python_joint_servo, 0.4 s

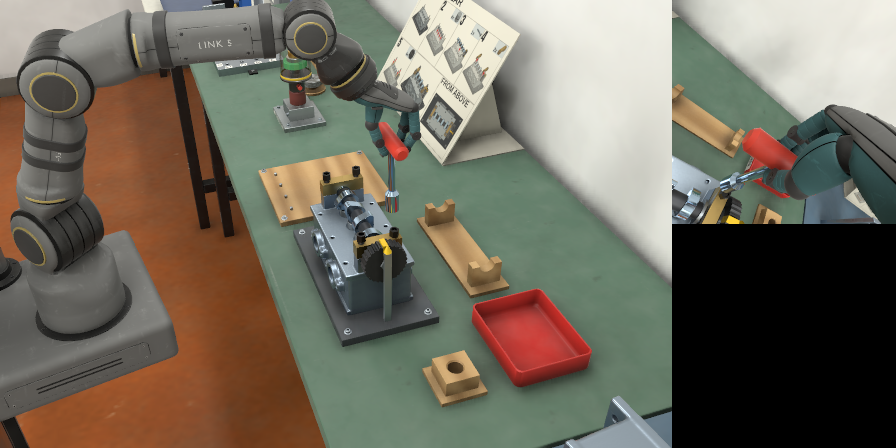R joints 59 12 37 80 -6 54 -2, 508 -205 279, 0 0 -100, 94 -35 0, 4, tips 13 28 104, 20 45 106, 5 44 104. Torso joints 515. Base. Camera 54 -957 784, 35 73 -59, 89 -46 -4
arm.servo_j([1.026, 0.204, 0.648, 1.395, -0.101, 0.934, -0.039])
arm.gripper.move(0.004)
arm.move_thumb(0.013, 0.028, 0.104)
arm.move_index(0.020, 0.045, 0.106)
arm.move_middle(0.005, 0.044, 0.104)
torso.move(0.515)
base.move(0.000, 0.000, 0.000)

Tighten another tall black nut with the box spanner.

arm.servo_j([0.878, 0.152, 0.717, 1.383, -0.120, 0.993, 0.029])
arm.gripper.move(0.000)
arm.move_thumb(0.014, 0.035, 0.102)
arm.move_index(0.019, 0.040, 0.105)
